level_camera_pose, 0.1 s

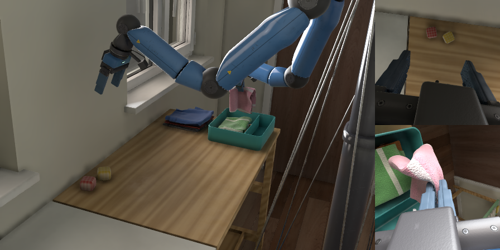R 290 655 2057, 26 75 61, 30 -66 69, 8. L -248 463 1420, -34 93 16, 43 0 90, 84. Base. Camera 875, 2 39 92, 100 -4 0
R572664764526575561530434569008 L438616605466593516543500590084 B500500500

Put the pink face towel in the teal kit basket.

R574665767528569566527428564006
